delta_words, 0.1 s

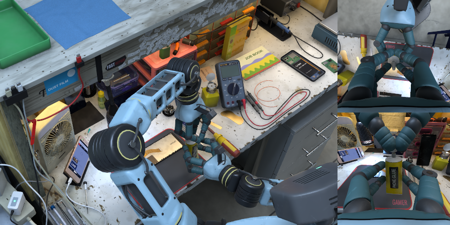R 117 1045 754, -64 19 74, 75 -3 66, 31, tips 19 -23 131, 19 24 131, -19 26 131, -19 -26 131. L 117 979 753, 21 96 -18, -70 2 -71, 0, tips 19 7 130, 19 -6 130, -19 -13 131, -19 14 131. Camera 1158, 3 76 65, 100 -4 0

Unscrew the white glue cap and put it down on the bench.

R right 0 close 15t500503499i500496499m500495499r500505499 L right 0 tipaway 0 open 1t500497499i500504499m500506498r500494498
